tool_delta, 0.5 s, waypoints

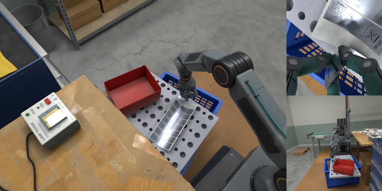R 254 1007 595, 26 95 -18, -78 32 54, 0, tips 0 -9 143, 4 1 144, -5 1 143. Camera 1470, 0 86 51, 100 0 0

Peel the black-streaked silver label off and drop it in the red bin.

R511515424491499529528t500521487i470484472m529485473
